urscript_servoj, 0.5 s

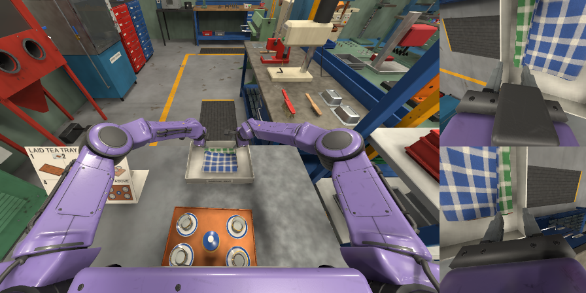R joints 95 15 51 62 100 39 -70, 683 -85 912, 38 24 -89, 90 14 42, 41. L joints 99 10 42 61 -53 -36 -48, 685 79 913, 38 -21 -90, -90 12 -41, 42. Torso joints 832. Base. Head 0 50. Camera 128 0 1543, 64 0 -77, 0 -100 0
servoj([1.6645, 0.2625, 0.8855, 1.0864, 1.7457, 0.6840, -1.2132]) # right
rq_move(143) # right
servoj([1.7263, 0.1711, 0.7418, 1.0681, -0.9276, -0.6322, -0.8340]) # left
rq_move(142) # left
set_torso([0.832])
set_base([0.000, 0.000, 0.0000])
set_head([0.0025, 0.8721])

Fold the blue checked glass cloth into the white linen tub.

servoj([1.9404, 0.4300, 0.8134, 1.4420, 1.7476, 0.7448, -1.1331]) # right
rq_move(116) # right
servoj([2.0236, 0.3343, 0.6804, 1.4499, -0.9213, -0.6666, -0.7305]) # left
rq_move(115) # left
